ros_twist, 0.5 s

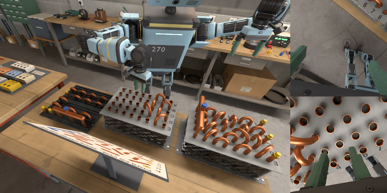R 451 -187 234, 1 1 -100, -62 -78 -1, 36. L 409 332 440, 0 0 -100, 0 -100 0, 110. Base. Camera 1027 -199 705, -74 6 -67, 4 100 5

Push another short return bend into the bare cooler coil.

right_twist: {linear: {x: -0.067, y: -0.129, z: -0.020}, angular: {x: 0.00, y: 0.01, z: -0.69}}
right_gripper: {position: 0.036}
left_twist: {linear: {x: 0.000, y: 0.000, z: 0.000}, angular: {x: 0.00, y: 0.00, z: 0.00}}
left_gripper: {position: 0.110}
cmd_vel: {linear: {x: 0.000, y: 0.000}, angular: {z: 0.000}}
